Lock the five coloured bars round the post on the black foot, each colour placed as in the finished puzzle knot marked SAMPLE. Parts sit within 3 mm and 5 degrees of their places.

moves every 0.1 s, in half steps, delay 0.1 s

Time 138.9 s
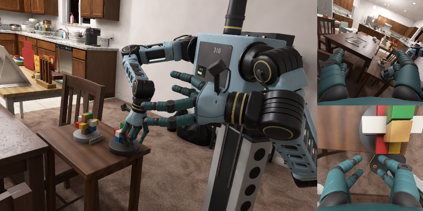C517 R488605461490599507560501580034t519475631i519525631m481525631r481475631e475531529 L509533370412507547541464584112t519566631i519434631m481434631r481566631e608573381

R531404498e491456493
R532388502
R530388504
R527400506
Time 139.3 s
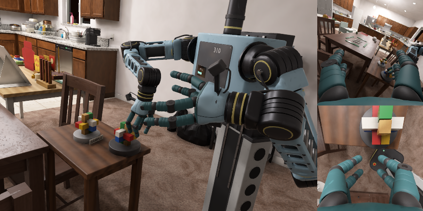C517 R493592461490599506560501580034t519475631i519525631m481525631r481475631e473525528 L509533370412507547541464584112t519566631i519434631m481434631r481566631e608573381

R520426505
R514450504
hold
R504488503
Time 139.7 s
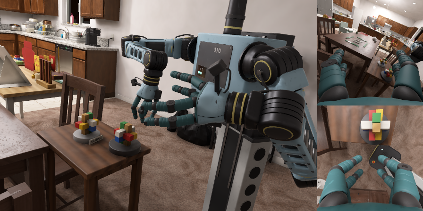C517 R496578461490599506560501580034t519475631i519525631m481525631r481475631e473519528 L509533370412507547541464584112t519566631i519434631m481434631r481566631e608573381

hold
hold
hold
hold
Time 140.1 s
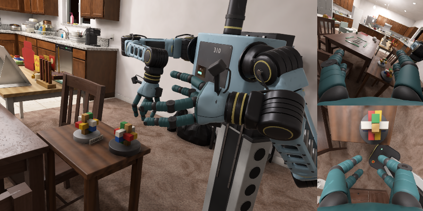C517 R497577461490599507560501580034t519475631i519525631m481525631r481475631e472519528 L509533370412507547541464584112t519566631i519434631m481434631r481566631e608572381

hold
hold
hold
hold
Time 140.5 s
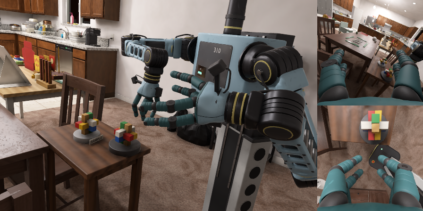C517 R497577461490599507560501580034t519475631i519525631m481525631r481475631e472519528 L509533370412507547541464584112t519566631i519434631m481434631r481566631e608572381

hold
hold
hold
hold
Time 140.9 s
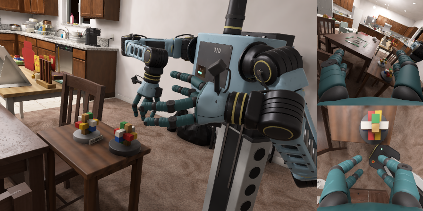C517 R497577461490599507560501580034t519475631i519525631m481525631r481475631e472519528 L509533370412507547541464584112t519566631i519434631m481434631r481566631e608572381

done
